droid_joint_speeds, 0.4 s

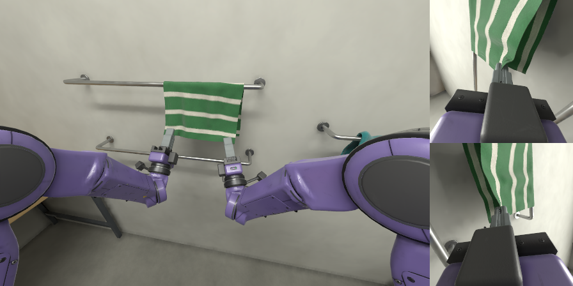R joints 149 -8 27 117 -130 -118 103, 574 -45 1128, 81 12 57, -58 10 81, 2. L joints 149 -1 9 115 -146 -114 126, 615 162 1143, 78 -14 61, 60 -10 -79, 2. Torso joints 631. Base. Head 0 30. Camera 141 0 1372, 87 0 -50, 0 -100 0

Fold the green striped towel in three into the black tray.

[0.40, 0.23, 0.26, 0.31, 0.01, 0.73, -0.47, 1.00, 0.59, -0.19, -0.10, 0.42, -0.31, 0.92, -0.13, 1.00, 0.003, 0.000, 0.000, 0.000, 0.00, 0.00]
